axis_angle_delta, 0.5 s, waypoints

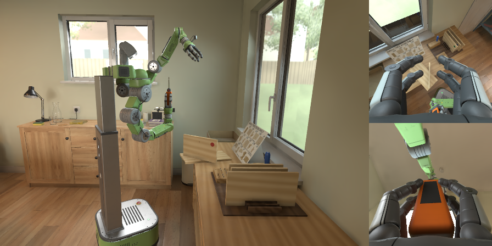R 353 -59 1236, 1 0 100, -48 -88 1, 28, tips 19 -21 144, 18 23 145, -18 27 146, -18 -24 145. L 505 -235 1510, 32 -60 -73, -88 -48 0, 29, tips 19 22 146, 18 -23 147, -18 -23 146, -18 22 146. Base. Camera -367 -1579 1362, 49 85 -20, 87 -49 1

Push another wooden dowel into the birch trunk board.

right position: 0.0 0.0 0.7; gripper: 1.4; thumb: 0.0 3.4 -1.7; index: 0.2 -4.9 -3.3; middle: 0.2 -5.1 -3.1; ring: 0.2 4.9 -3.1
left position: 0.0 -0.1 0.5; gripper: 2.9; thumb: 0.0 0.0 0.0; index: 0.0 0.0 0.0; middle: 0.0 0.0 0.0; ring: 0.0 0.0 -0.1
